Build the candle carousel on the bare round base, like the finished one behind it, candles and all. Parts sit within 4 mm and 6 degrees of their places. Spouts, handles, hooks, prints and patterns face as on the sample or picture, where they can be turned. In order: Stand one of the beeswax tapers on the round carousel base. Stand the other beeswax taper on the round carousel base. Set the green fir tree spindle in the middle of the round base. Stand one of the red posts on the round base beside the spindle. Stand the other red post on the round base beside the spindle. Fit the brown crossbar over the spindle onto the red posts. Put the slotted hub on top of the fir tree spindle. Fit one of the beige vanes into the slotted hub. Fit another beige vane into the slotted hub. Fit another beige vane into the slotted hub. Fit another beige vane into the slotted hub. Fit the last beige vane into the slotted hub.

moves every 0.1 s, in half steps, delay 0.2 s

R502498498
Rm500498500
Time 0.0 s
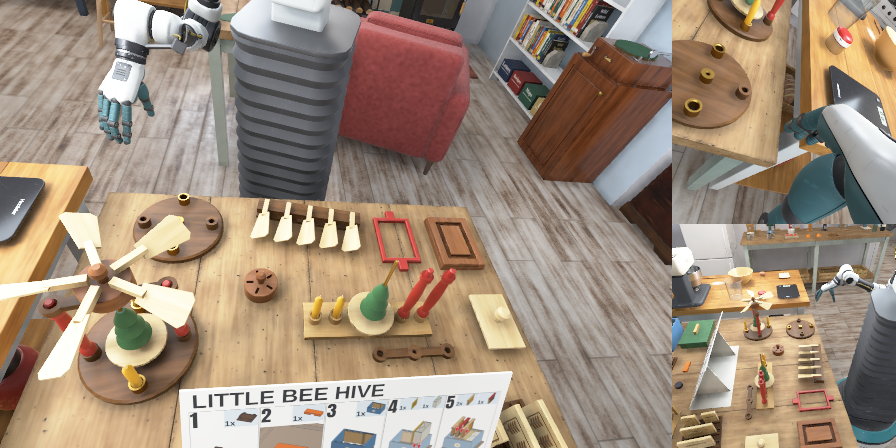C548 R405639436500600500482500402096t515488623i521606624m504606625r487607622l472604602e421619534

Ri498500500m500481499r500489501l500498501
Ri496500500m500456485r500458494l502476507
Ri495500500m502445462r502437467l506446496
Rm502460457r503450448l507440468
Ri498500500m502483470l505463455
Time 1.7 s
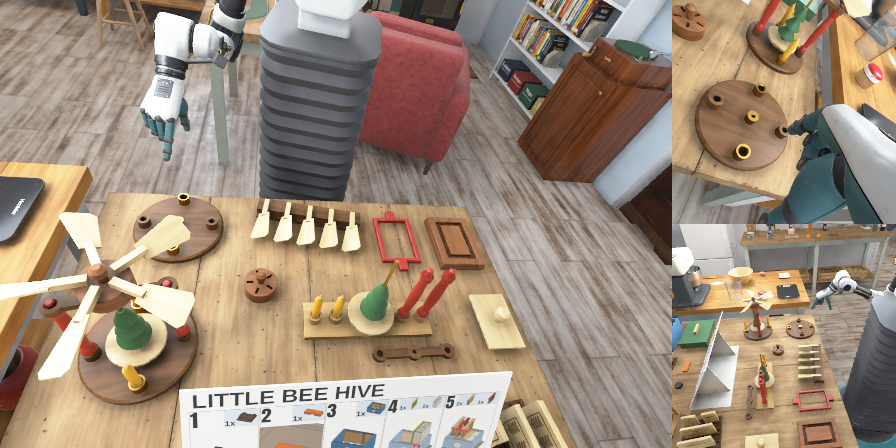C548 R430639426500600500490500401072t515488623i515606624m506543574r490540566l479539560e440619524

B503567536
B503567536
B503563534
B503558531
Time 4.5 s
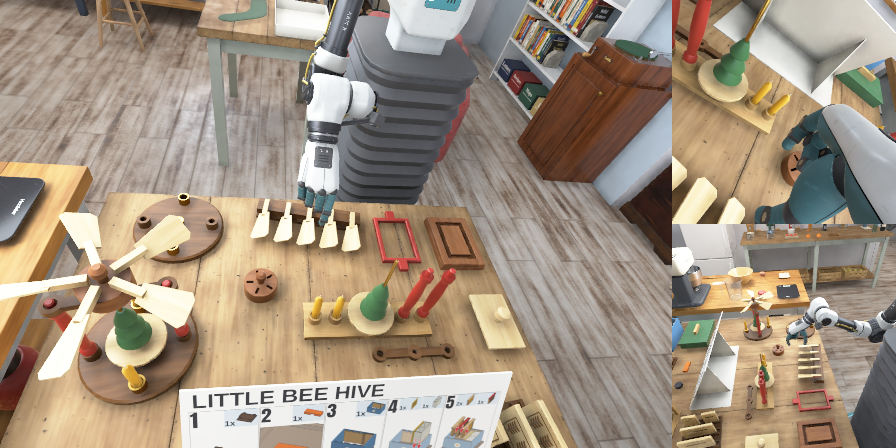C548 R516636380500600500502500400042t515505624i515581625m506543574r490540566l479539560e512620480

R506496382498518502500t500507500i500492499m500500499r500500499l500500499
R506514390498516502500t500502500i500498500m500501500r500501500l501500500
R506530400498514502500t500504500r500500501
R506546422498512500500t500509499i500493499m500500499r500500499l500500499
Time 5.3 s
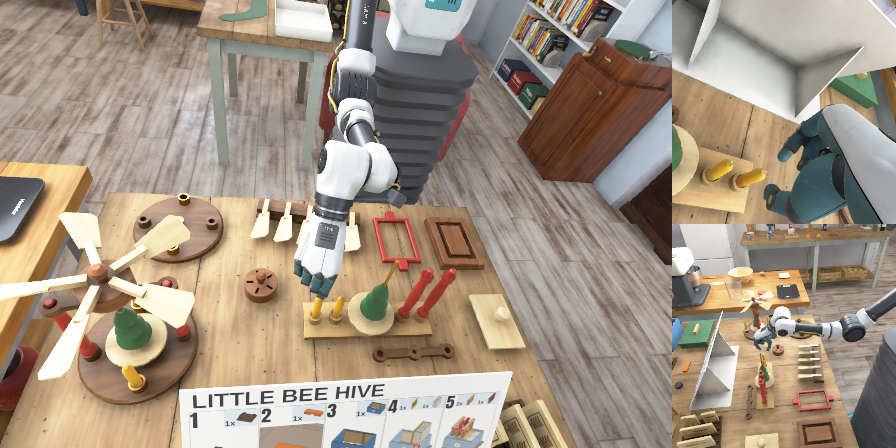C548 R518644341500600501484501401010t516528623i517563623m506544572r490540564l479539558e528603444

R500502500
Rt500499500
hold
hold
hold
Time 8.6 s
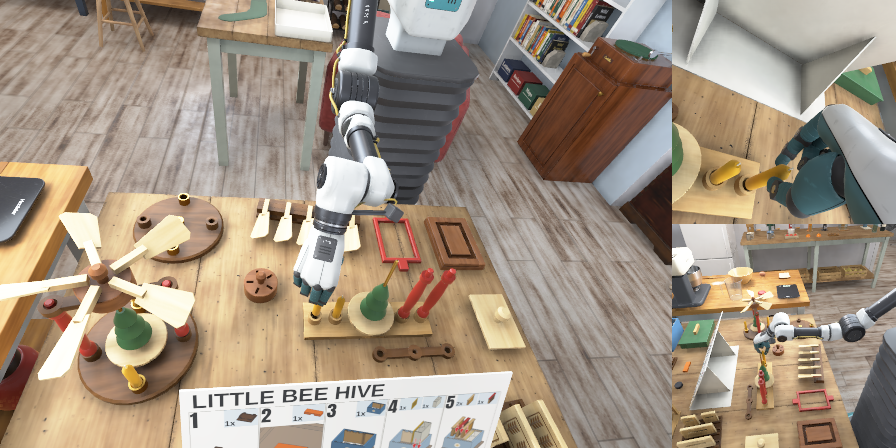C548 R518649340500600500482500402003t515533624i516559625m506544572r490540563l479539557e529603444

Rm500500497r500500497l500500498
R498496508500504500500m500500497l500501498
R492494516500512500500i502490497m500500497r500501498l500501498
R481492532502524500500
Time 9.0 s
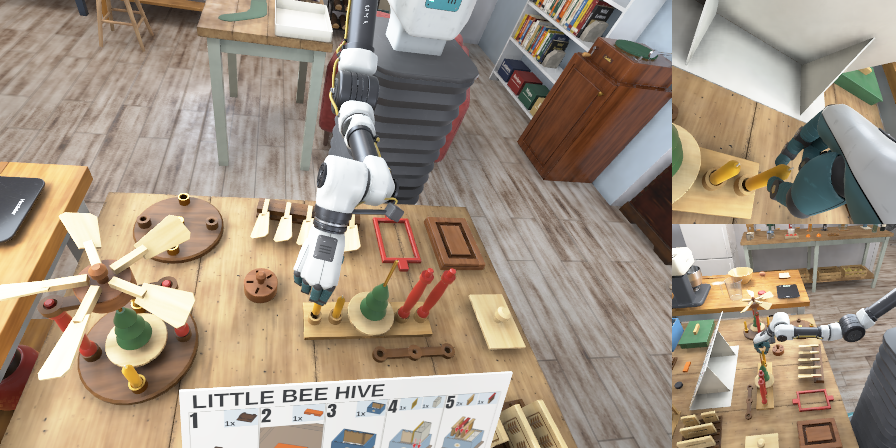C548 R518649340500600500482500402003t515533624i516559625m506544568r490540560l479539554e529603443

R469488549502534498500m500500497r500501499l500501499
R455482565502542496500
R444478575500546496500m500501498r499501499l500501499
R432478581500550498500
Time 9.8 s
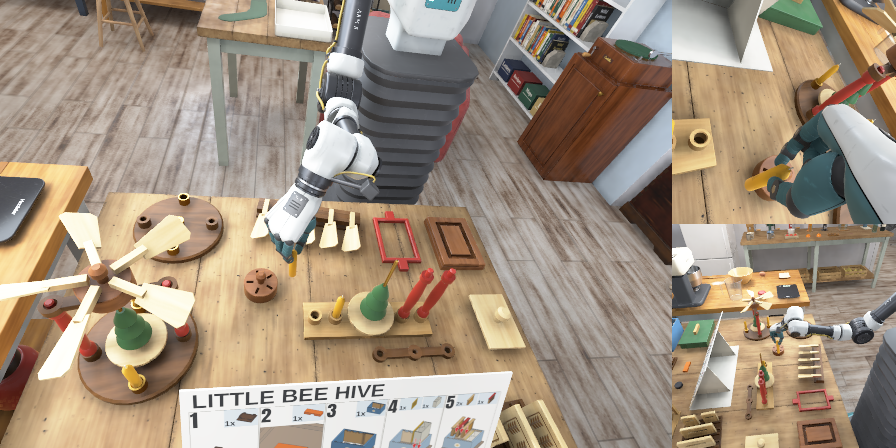C548 R501644360504600500439502421004t515533624i516559625m506545562r490541557l478542551e520613459

R394486580502552498500
R394490578502550500500
R394492576502548500500
R397494572502548502500
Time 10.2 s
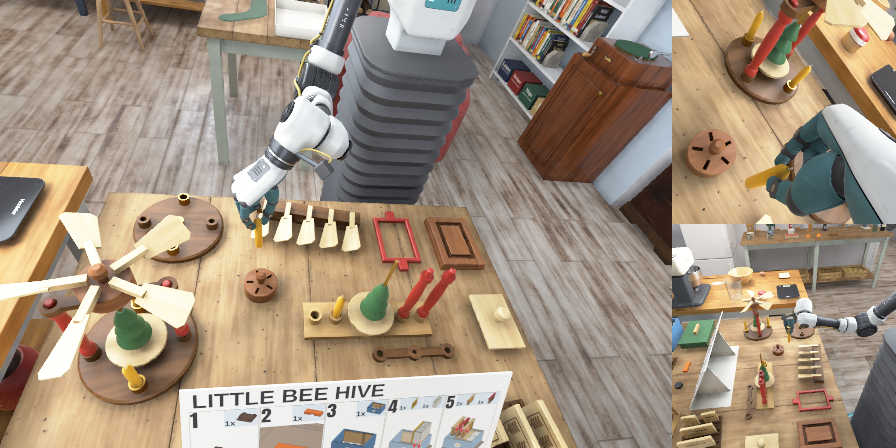C548 R481642376504600499416503446004t515533624i516559625m506545562r490543556l478542551e505614468

R405496570504546504500
R413502566504544504500
R421506564502542504500
R427510562502542504500
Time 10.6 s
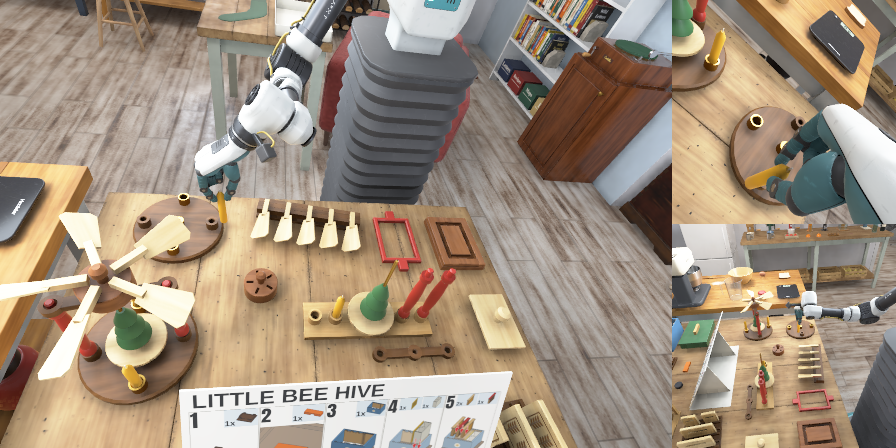C548 R460641390503600499403503477004t516533624i516559625m506545562r490543556l478542551e487609476

R431512561502540504500
R437514557502538502500
R443514553502534502500
R457510541502528500500
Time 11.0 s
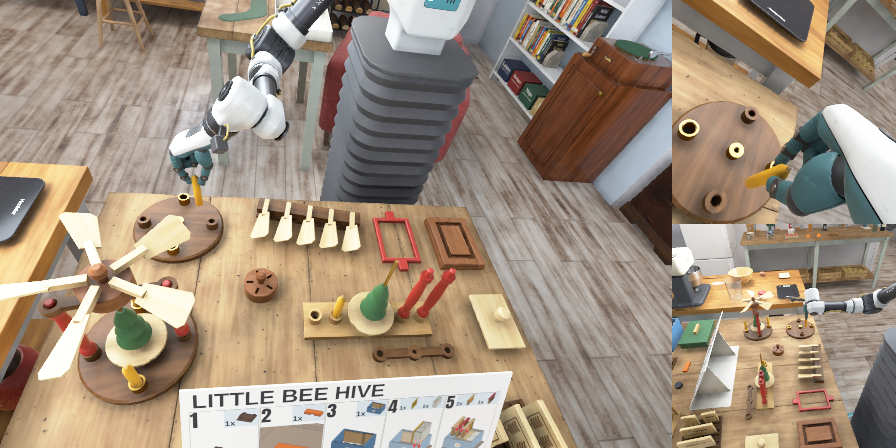C548 R444644403501600499400501506004t516533624i516559625m506545562r490543556l478542551e476603483

R471508527502520500500
R484504514500512500500
hold
hold
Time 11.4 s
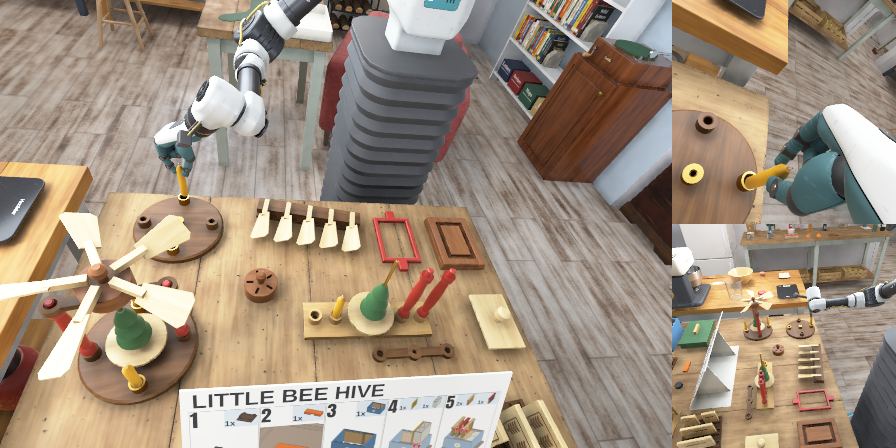C548 R434647411500600500403500526004t516533624i516559625m506545562r490543556l478542551e470598485

R504496500
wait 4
R502498500
hold
hold
hold
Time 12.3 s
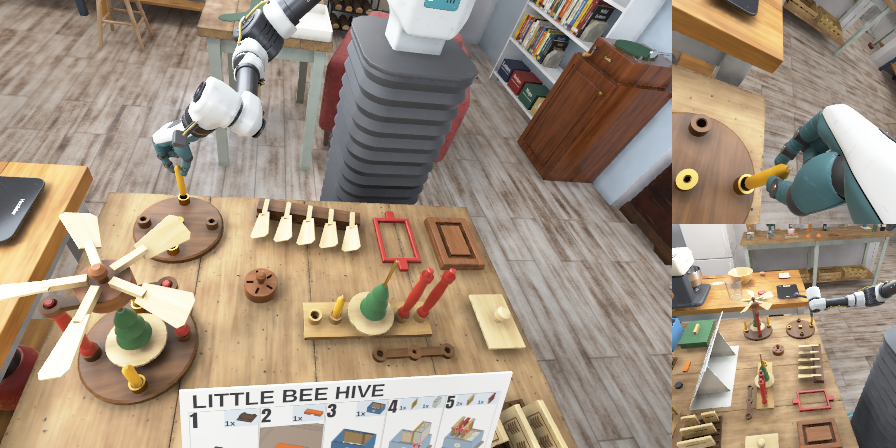C548 R433647412500600500404500528004t516533624i516559625m506545562r490543556l478542551e470598486

R502502500
R502508500
R502510500
R502508502
R502510502
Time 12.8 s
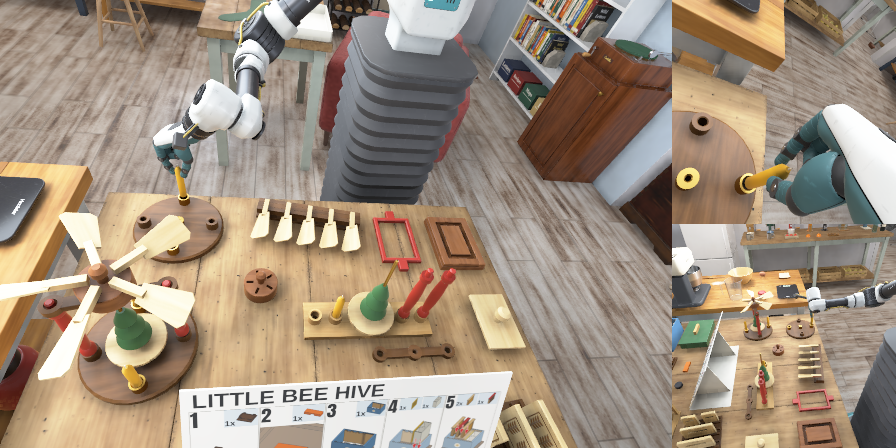C548 R433648412500600500404500528004t516533624i516559625m506545562r490543556l478542551e470599486

R502510502
R502506500
hold
hold
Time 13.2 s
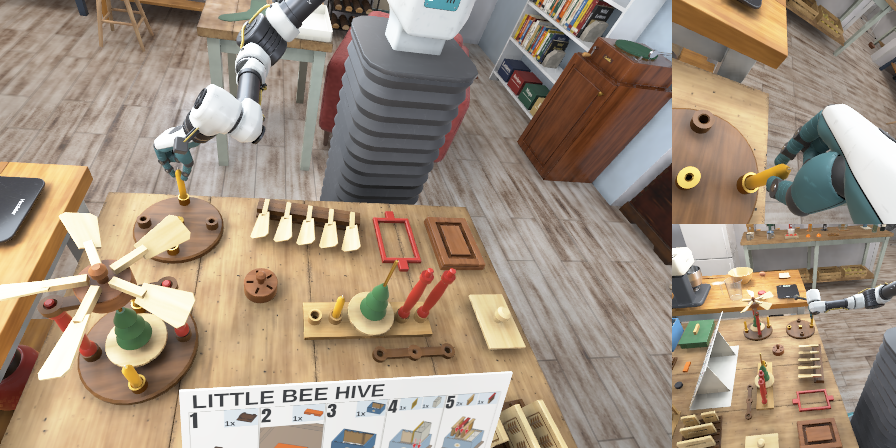C548 R433651412500600500404500528004t516533624i516559625m506545562r490543556l478542551e472600485

R502506500t503516494i502485494m500500501
R502512500t503518493i502483493
R504520500t503519493i503481493
R504526500
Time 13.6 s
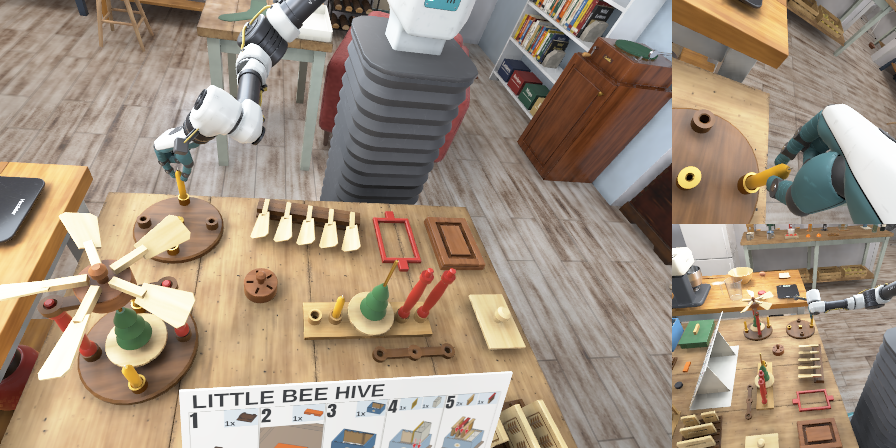C548 R433652412500600500404500527003t516534624i516559625m506545563r490543556l478542551e472600485

R504526500m500500499
R502522500
R502514502
R504510502
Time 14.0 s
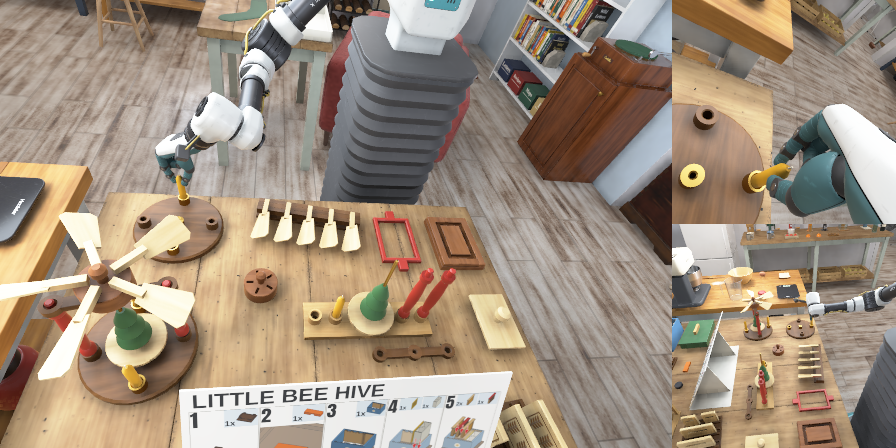C548 R433655411500600500404500528003t516534624i517559625m506545563r490543556l478542551e474602484

R504504502
R504498502
R504496502
hold
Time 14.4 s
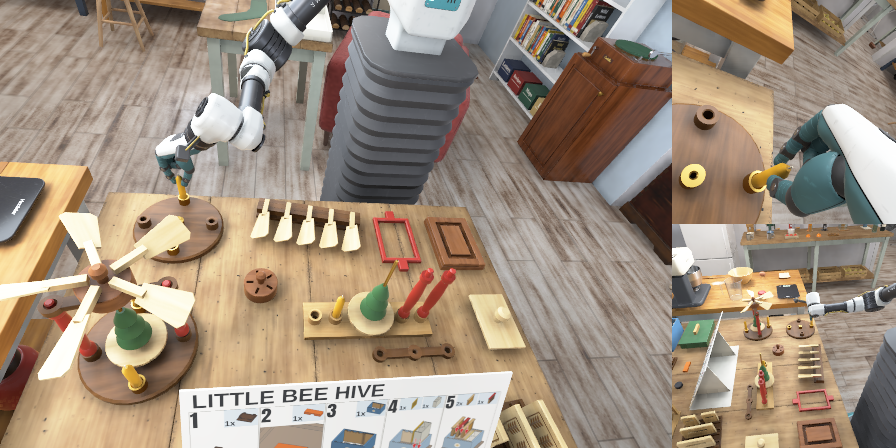C548 R433655411500600500404500528003t516534624i517559625m506545562r490543556l478542551e475602484

hold
Rt502514496i501486495
R502496500t501505499i500495499
R502494500t500499500i500501500
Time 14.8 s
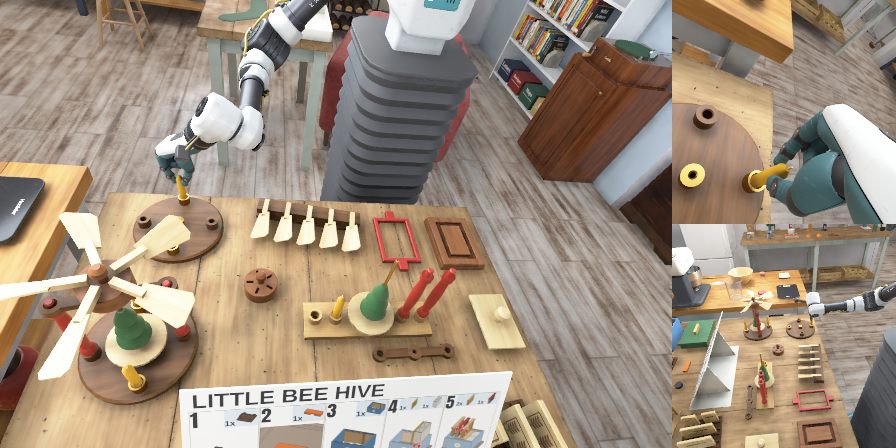C548 R433655412500600500404500528003t516534624i517559625m506545562r490543556l478542551e474602485

Rt500497500i500503500
Rt500495500i500505500
Rt500492500i499508500m500499505r500498503l500499504
Rt500495500i499506500m500498507r500497504l500499503
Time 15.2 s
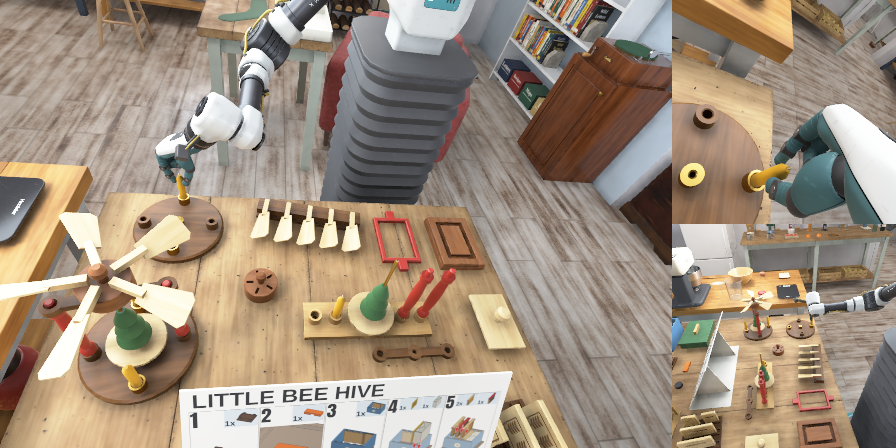C548 R433655412500600500404500528006t516532624i517561626m506545562r490543556l478542551e474602485

Rt499498500m500499508r500498506l501498506
Ri499500499m500500506r500499503l500500503
R502490500t499492500i499507499m500500502r500500502l500500503
R502482500i499507500m500500502r500500502l500500502
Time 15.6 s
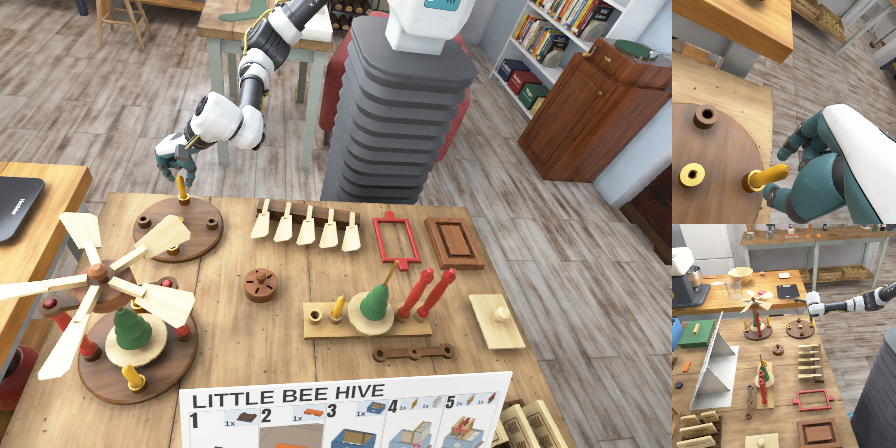C548 R433655412500600500404500528015t515526624i516568626m506543570r490540561l478540556e474602485

R502464500500498502500t500494500m500500502
R504444500500492500500r500500502
R514430492500482500500r500500502l501500501
R528426479500472500500m500500501r500500502
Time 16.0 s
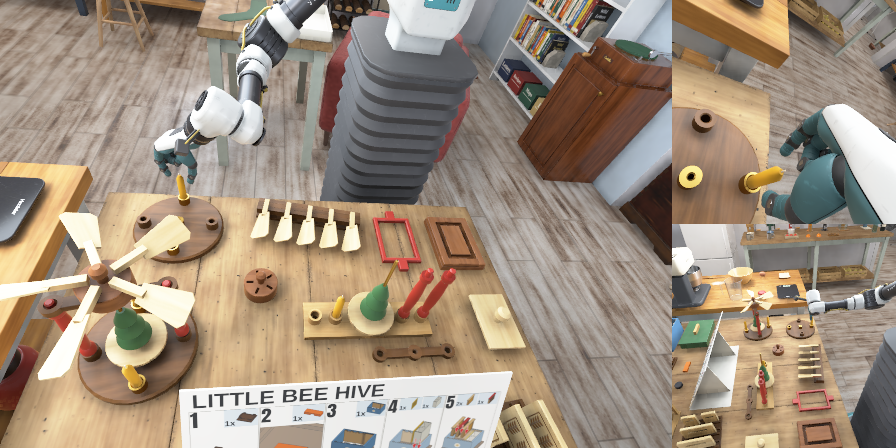C548 R433652412500600500404500527025t515519624i515575625m507543573r490540563l478540558e472600485

R549436461500464500500l501499501
R573452440500456498500
R592472424502452498500
R606488412500448500500
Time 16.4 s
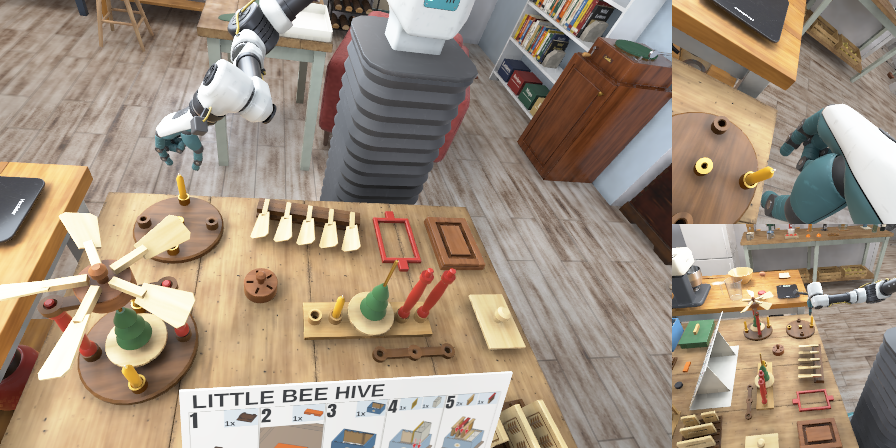C548 R440637406500600500400500506026t515518624i515575626m507543574r490540566l479539560e467595487

R614498406500448500500
R614502404500446500500
R612502406500444500500
R612506408498444500500
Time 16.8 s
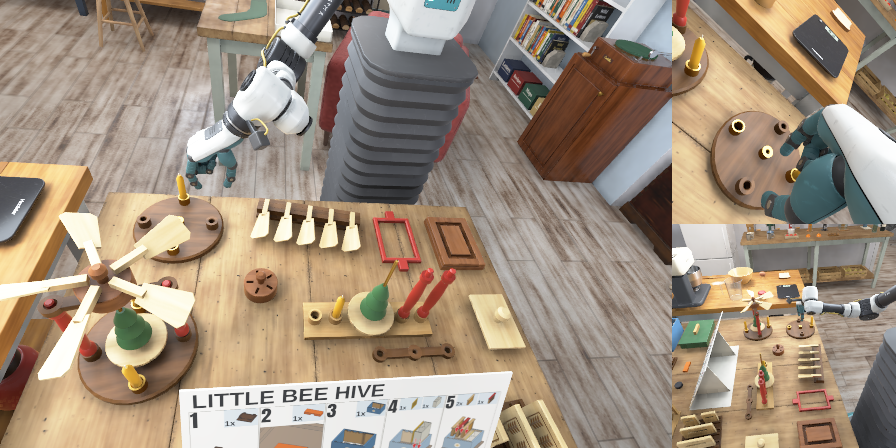C548 R461635389501600501404501471026t515518624i515575626m507543574r490540566l479539560e485608476

R614510410498444498500
R616512412498444498500
R616512412498444498500
R614514412498446498500
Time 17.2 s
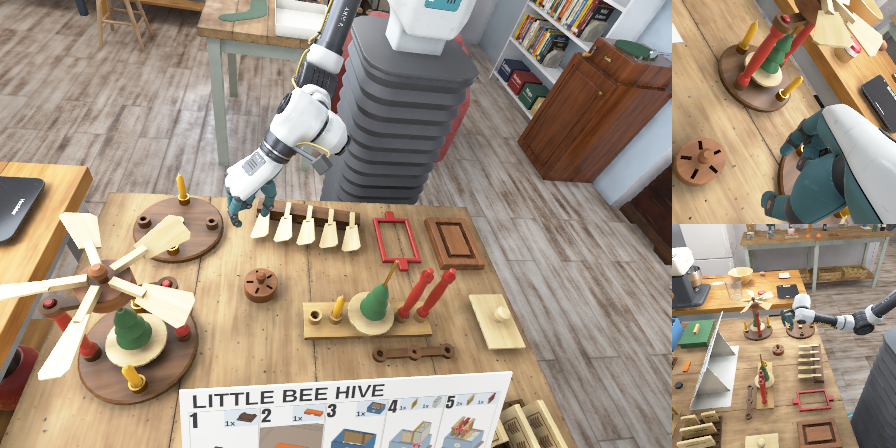C548 R481637373501600501419501441026t515518624i515575626m507543574r490540566l479539560e506613464

R614518414498448498500
R618522418498448500500
R613522430498452500500
R603522442498456500500
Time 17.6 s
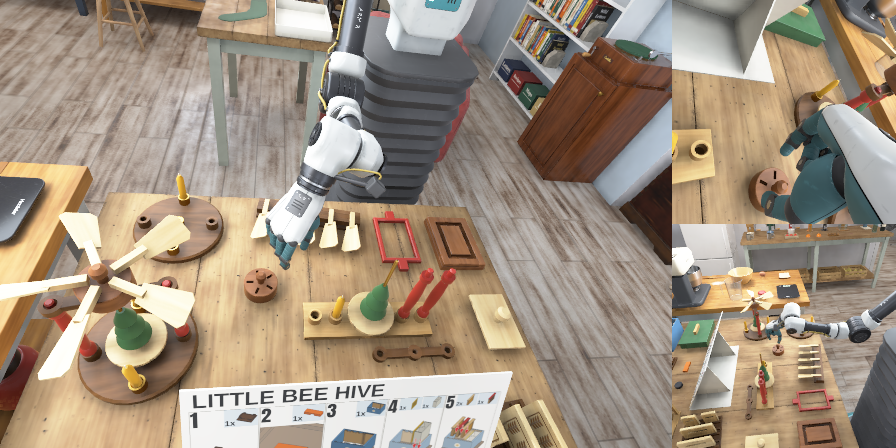C548 R504640355501600501447502415026t515518624i515575626m507543574r490540566l479539560e523610453

R579520460498464500500
R558516477498474502500
R534510491498484500500
R514504500
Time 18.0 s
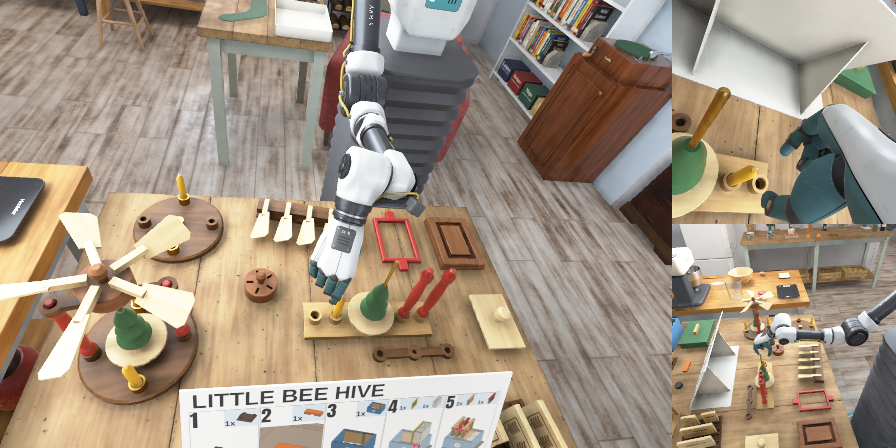C548 R525645342500600501475501403026t515518624i515575626m507543574r490540566l479539560e534604445

hold
R500498504500500500500
hold
R502500502t500505500i500495500
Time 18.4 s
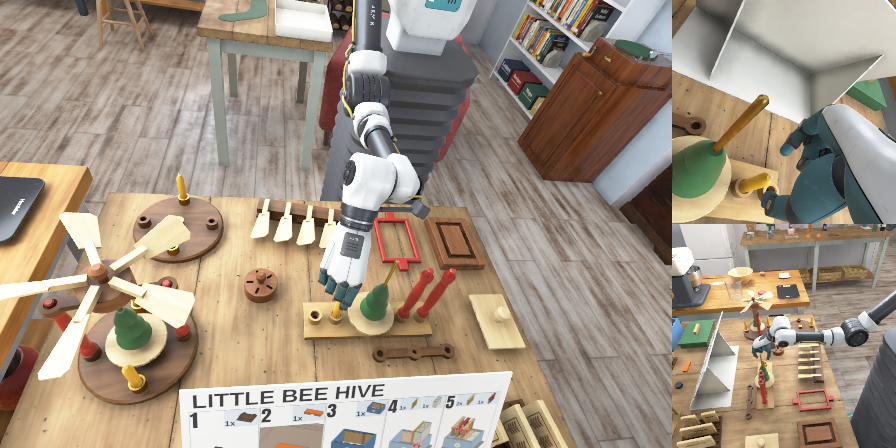C548 R529646341500600500482500402026t515518624i515575626m507543574r490540566l479539560e536603444

R502512502
R500524504t500505500i500494500
R500534504t500504500i500494500
R500536504t500504500i500494500
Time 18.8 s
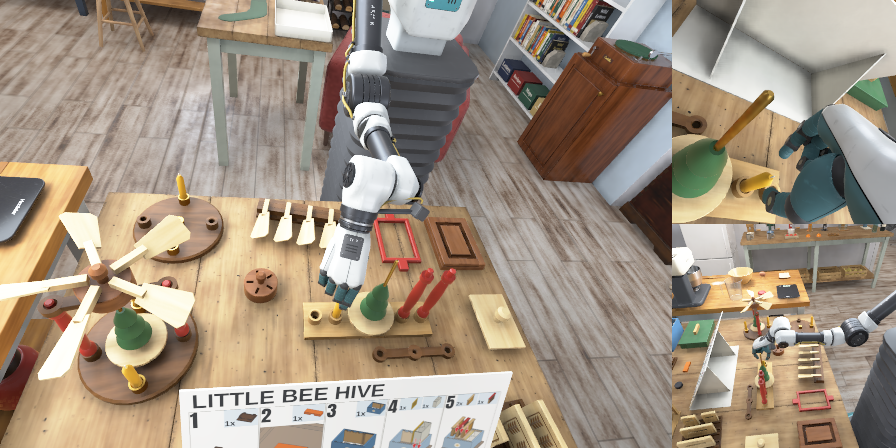C548 R529647341500600500482500402021t515522624i515571626m507543574r490540566l479539560e536603444

R502530504t500504500i500494500
R502518502t500504500i500494500
R502506502t500504500i501494500
Rt500504500i501494500
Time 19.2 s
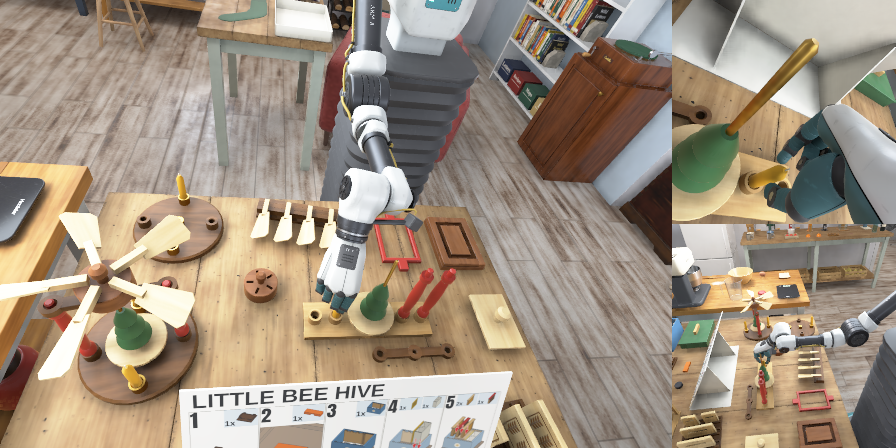C548 R529655341500600500482500402012t515527624i515564626m507543574r490540566l479539560e535603445

Rt500504500i501494500
Rt500502500i500497500
Rt500504499i500495498m500500499
Rt501509497i502491496m500500497r500500497l500500498
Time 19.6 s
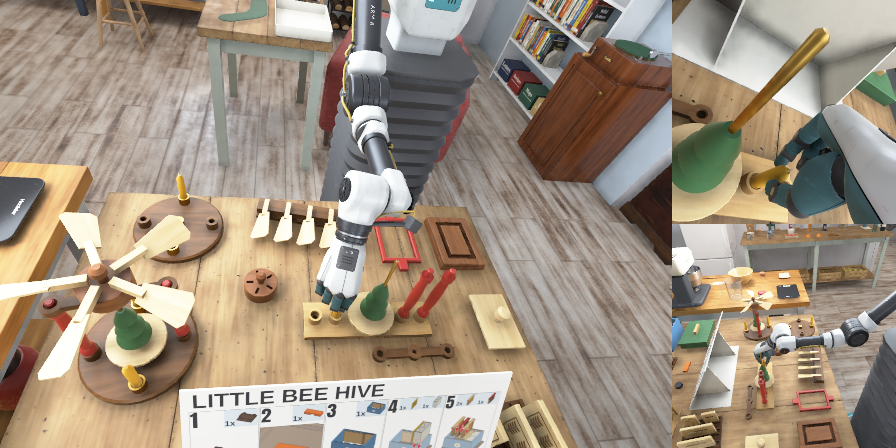C548 R529656341500600500482500402006t515530625i516559626m507543574r490540566l479539560e535603445

Rt501511497i502490496l501500497
R502494502t501511497i502489497m500500497r500500497
R502484502t501511497m500500497r500500497l501500497
R502474502i501489496m500500497r500500497
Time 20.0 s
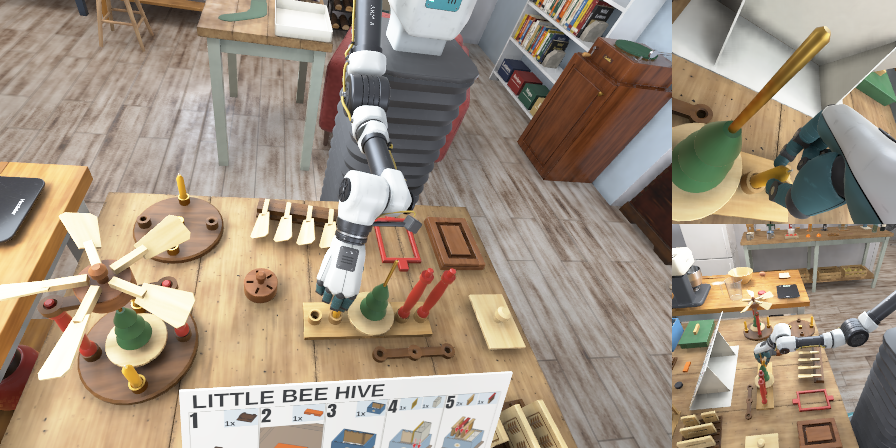C548 R529656341500600500482500402004t515531624i517557625m507544572r490540564l479539558e535603445

R502464502i501489496m500500497r500500497l500500498
R502460502t501512497m500500497r500500497l500500498
R502470502i502489496m500500497l500500498
Rm500500497r500501498l500501498
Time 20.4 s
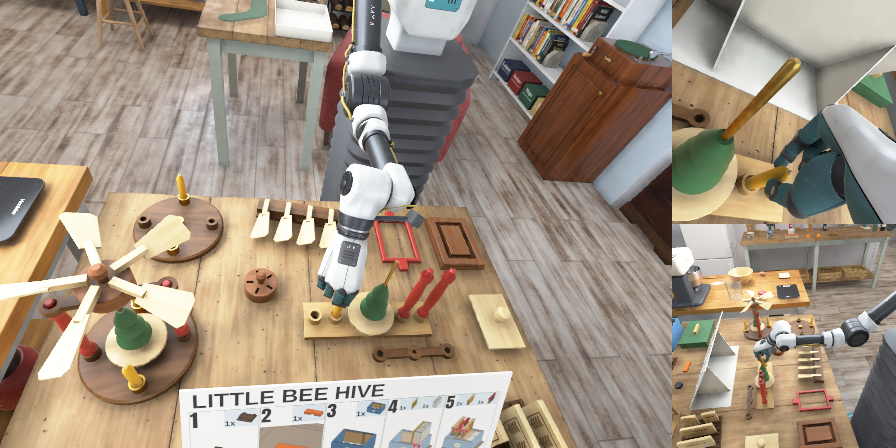C548 R529652341500600500482500402004t515531624i516557626m507544568r490540560l479539555e535604445

hold
Rm500501498l500501499
Rm500501498r499501499l500501499
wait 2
R500494504r500502499l500501499
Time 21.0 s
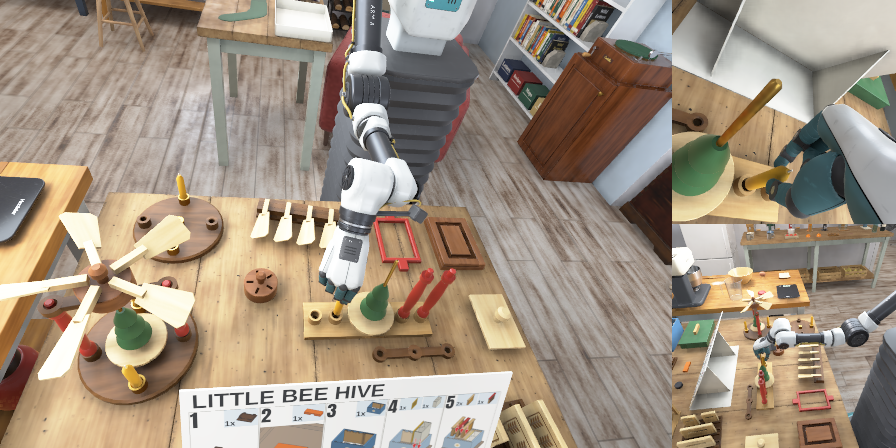C548 R529649341500600500482500402004t515531624i516557626m507544564r491541557l479540552e536603445

hold
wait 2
R492490506500502500500
R480484512500506500500
R460474521500510500500
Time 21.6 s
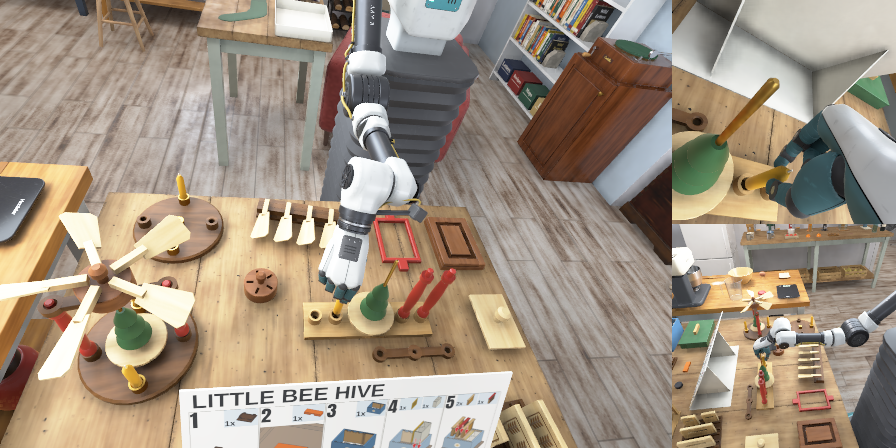C548 R529649341500600500482500402005t515531624i516557626m507545563r490543556l478542551e535604445

R443466527500514500500
R425460536500518500500
R415456542500522498500
R409458546500524498500
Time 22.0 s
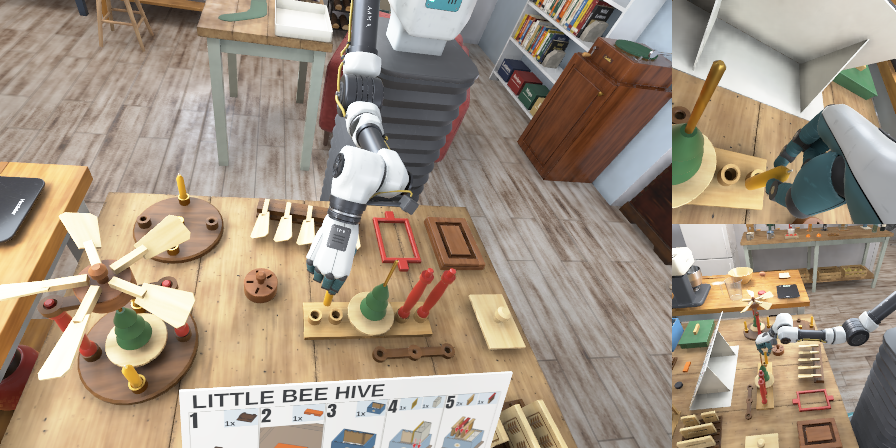C548 R522645344500600500476500403005t515531624i516557626m507545563r490543556l478542551e531606447

R403462548500524500500
R397474550500522500500
R389486552502522500500
R383500552502522500500
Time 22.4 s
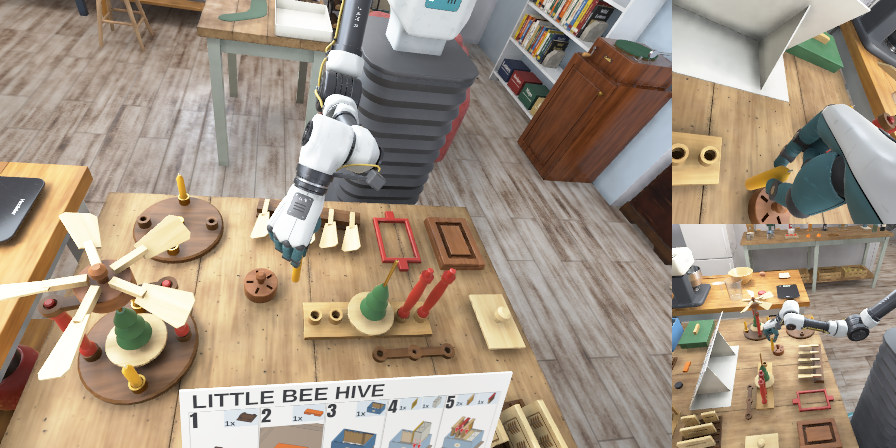C548 R505638351501600500463500407005t515531624i516557626m507545563r490543556l478542551e519609453

R379508551500522502500
R375514549500520502500
R375518547500520502500
R373522545500520502500
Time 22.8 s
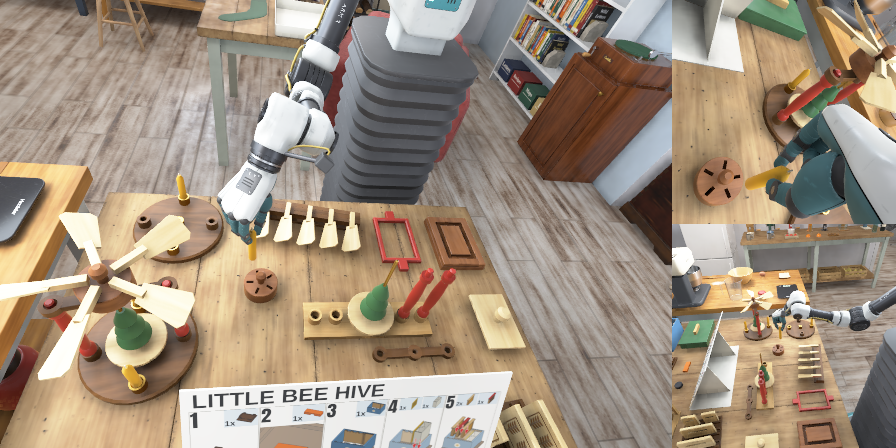C548 R479637362501600500447500415005t515531624i516557626m507545563r490543556l478542551e500609461

R377526541500522502500
R389526532500520502500
R406524524500518502500
R432520517500514502500
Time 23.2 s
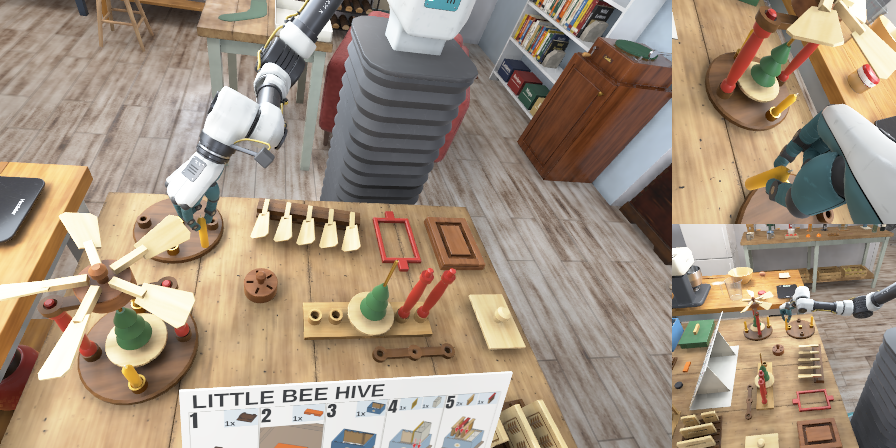C548 R453642370500600500436500423005t515531624i516557626m507545563r490543556l478542551e483604469

R456512511500510502500
R480504504
R494498502
hold
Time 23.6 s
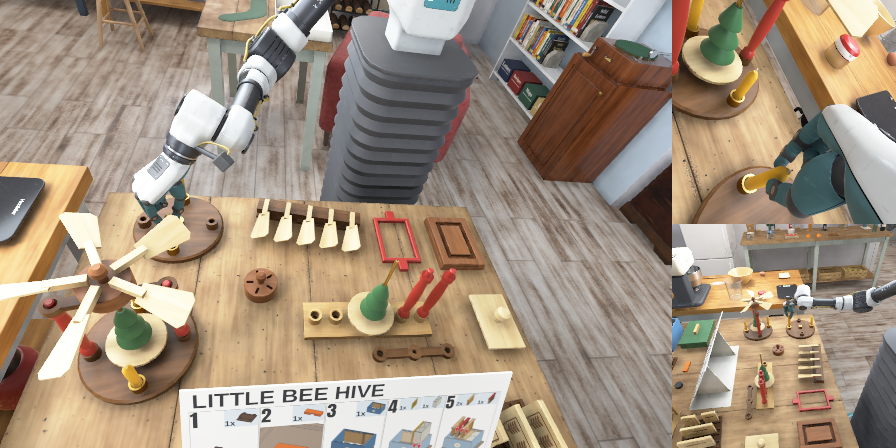C548 R438647374500600500429500430005t515531624i516557626m507545563r490543556l478542551e478600470

hold
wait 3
R504496500
hold
hold
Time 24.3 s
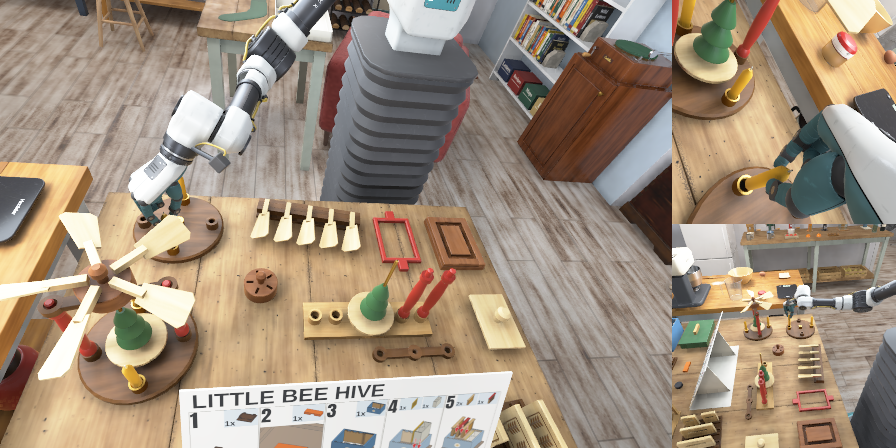C548 R437648374499600500428500430005t515531624i516557626m507545563r490543556l478542551e478600469

hold
R502502502
R502508502
R502512502
R502510502
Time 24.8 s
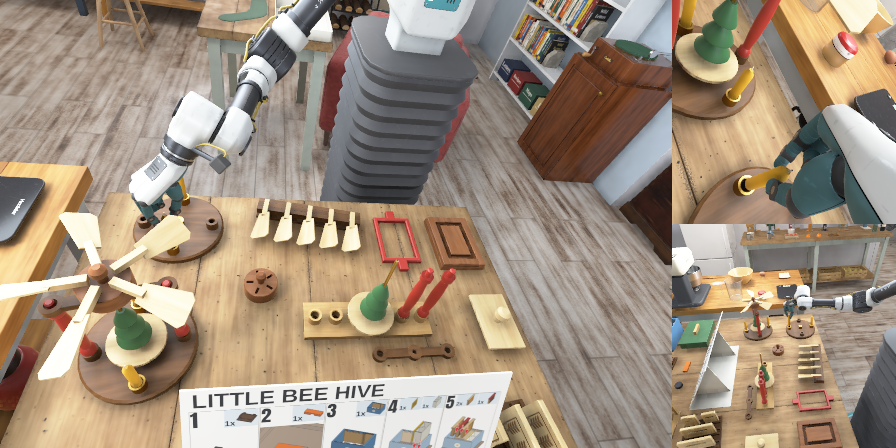C548 R437648374499600500428500430005t515531624i516557626m507545563r490543556l478542551e479600469

R502510502
R502510502
Rt502512496
hold
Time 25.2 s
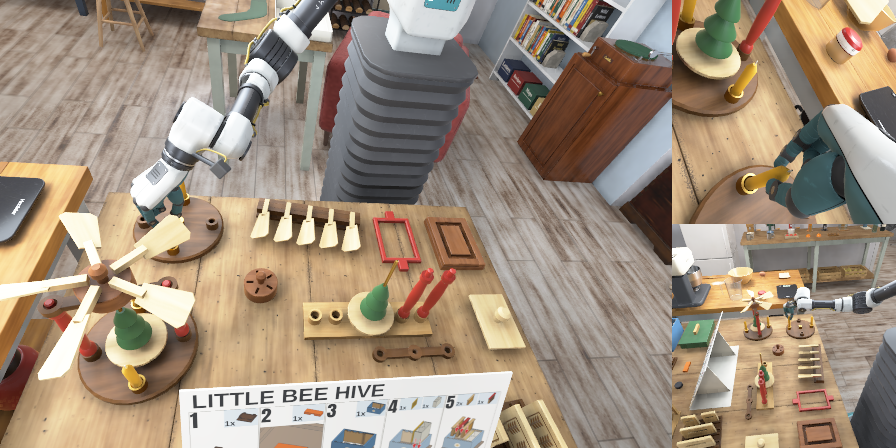C548 R437651374499600500428500430005t515531624i516557626m507545563r490543556l478542551e480601469

hold
R500504500t503517495i503484494
R500512500t503520493i503481492
R502520502t503521493
R502526504
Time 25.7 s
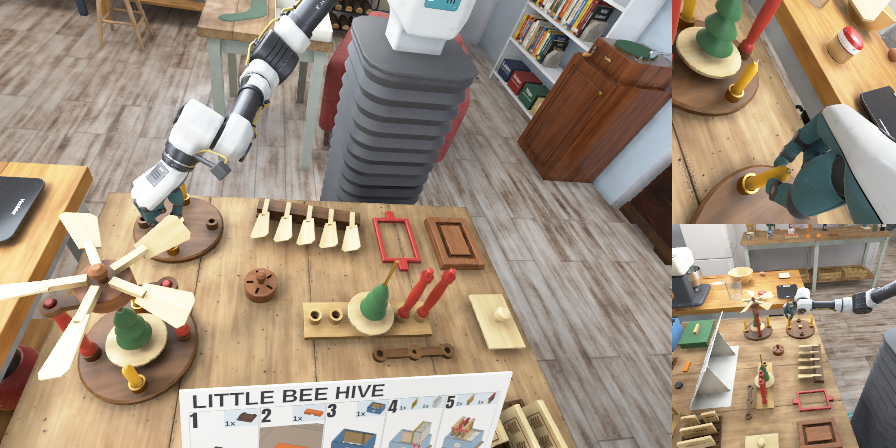C548 R437652374499600500428499430004t515532624i517557626m507545563r490543556l478542551e480601468

R502526502
R502524502
hold
hold
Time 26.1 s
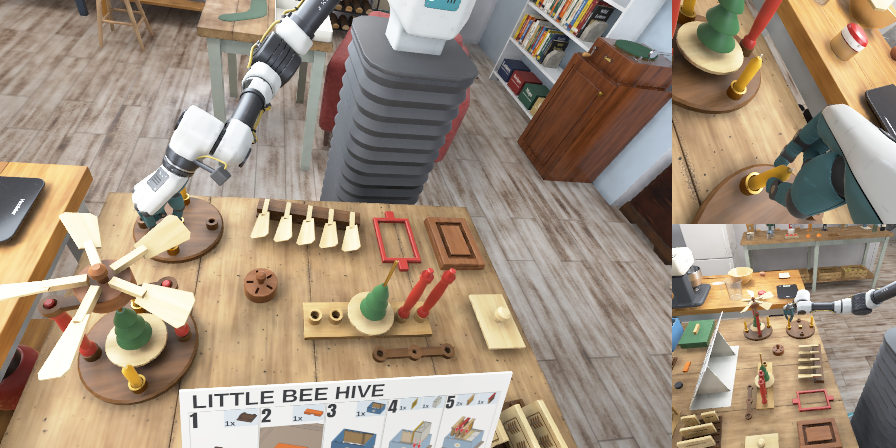C548 R437655374499600500428499430004t516532624i516557626m507545563r490543556l478542551e482602467

R502504504
R502498504
hold
R502498502
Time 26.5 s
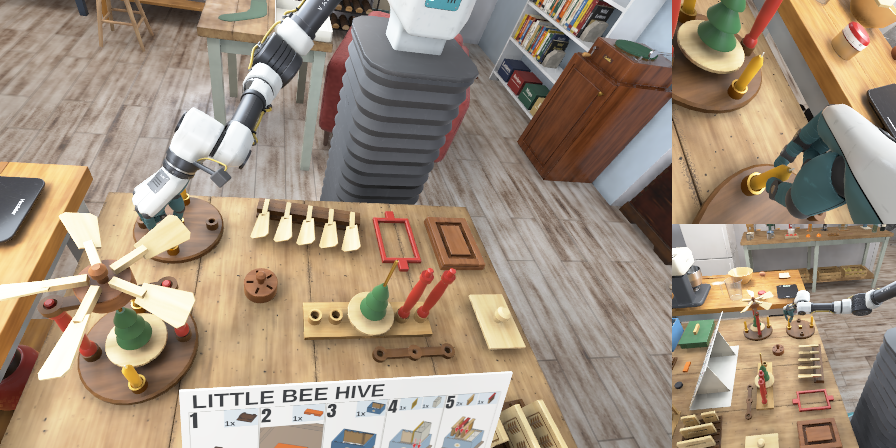C548 R437656373499600500428499430004t516532624i516557625m507545563r490543556l478542551e482602467

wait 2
Rt501510497i502490497
R502496502t500499500i500499500
Rt500498500i500502500
R502494502t500496500i499504499
Rt500493500i499510499m500500502r500499502l500499501
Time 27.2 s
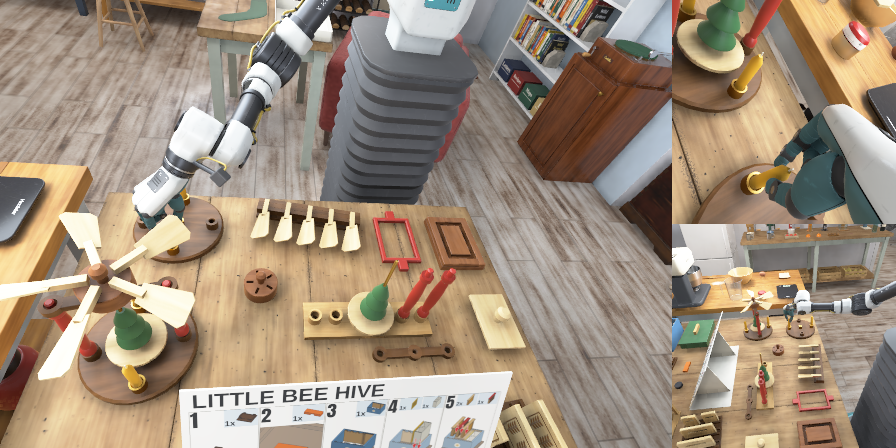C548 R437655374499600500428500430006t516531624i516558626m507545563r490543556l478542551e482602467

Rt500493500i499511499m500497504r500497503l501497503
Rt499498500i499507500m500499507r500498506l501498505
Ri500502500m500500506r500499504
Rt500502500m499501506l500500502
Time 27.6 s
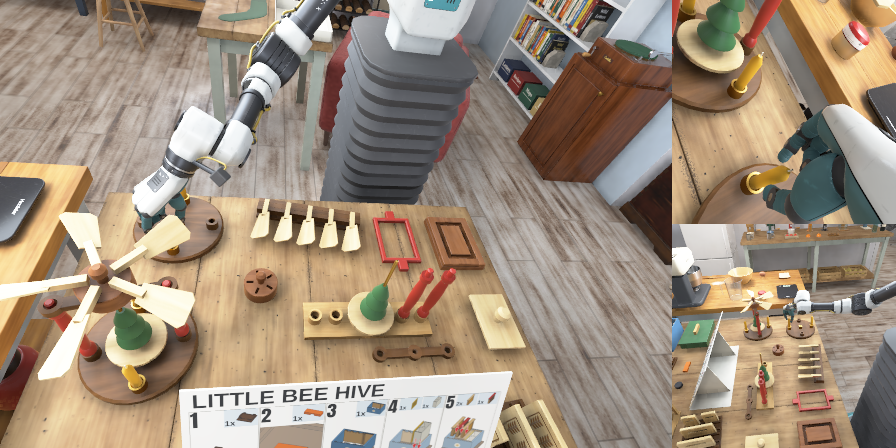C548 R437655374499600500428500430017t515524624i515568625m507543566r490541558l478539553e482602468

R502492502t500490500i500510500m499500502r500500502l500500502
R502482502m500500502
R502468502498500498500m500500502r500500502
R500450502498498498500r500500502l501500502
